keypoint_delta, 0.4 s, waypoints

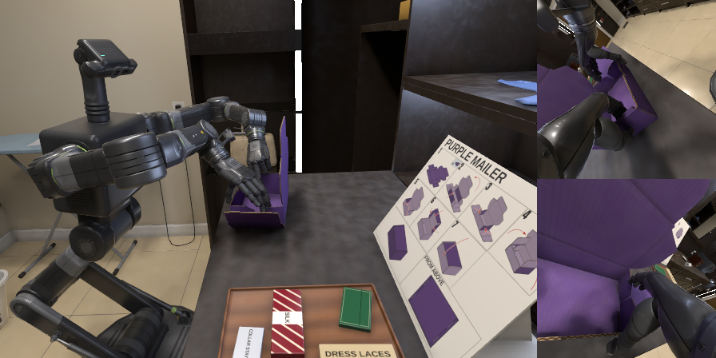R -75 420 838, 10 99 -6, 86 -11 -49, 96, tips 15 -17 120, 21 111 121, 4 112 122, -13 112 119, -28 110 98. L -46 441 1033, 21 98 -7, 10 5 99, 5, tips 15 -40 122, 23 -60 125, 6 -60 125, -10 -43 56, -22 -42 51. Base. Camera 484, -2 39 92, 100 4 0

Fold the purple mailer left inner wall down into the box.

R502501499498499502498502500t500500500i499497501m500500500r500500500l500500500 L501517500498500495499500506t502492497i500504499m500507498r500500500l501500500 B500500500
